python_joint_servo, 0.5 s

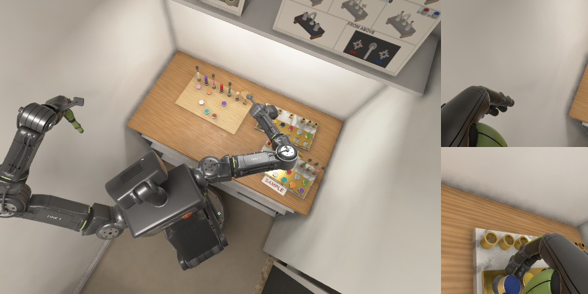R joints 86 112 -105 106 47 -71 95, 232 -672 56, 0 0 -100, 4 -100 0, 23, tips 15 27 124, 24 64 125, 6 67 125, -10 43 56, -22 42 51. L joints -35 147 92 88 105 -102 57, 400 128 535, 0 0 -100, -100 0 0, 96, tips 15 12 123, 21 -106 124, 4 -106 125, -13 -107 122, -28 -104 102. Torso joints 447. Base. Camera -180 -152 1304, 28 -15 -95, -48 -88 0
right.servo_j([1.501, 1.956, -1.835, 1.855, 0.813, -1.236, 1.666])
right.gripper.move(0.023)
right.move_thumb(0.015, 0.027, 0.124)
right.move_index(0.024, 0.064, 0.125)
right.move_middle(0.006, 0.067, 0.125)
right.move_ring(-0.010, 0.043, 0.056)
right.move_little(-0.022, 0.042, 0.051)
left.servo_j([-0.606, 2.566, 1.602, 1.533, 1.838, -1.776, 0.991])
left.gripper.move(0.096)
left.move_thumb(0.015, 0.012, 0.123)
left.move_index(0.021, -0.106, 0.124)
left.move_middle(0.004, -0.106, 0.125)
left.move_ring(-0.013, -0.107, 0.122)
left.move_little(-0.028, -0.104, 0.102)
torso.move(0.447)
base.move(0.000, 0.000, 0.000)

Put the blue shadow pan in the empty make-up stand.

right.servo_j([1.498, 1.935, -1.849, 1.835, 0.811, -1.224, 1.682])
right.gripper.move(0.008)
right.move_thumb(0.015, 0.035, 0.123)
right.move_index(0.023, 0.062, 0.125)
right.move_middle(0.006, 0.062, 0.123)
right.move_little(-0.021, 0.042, 0.051)
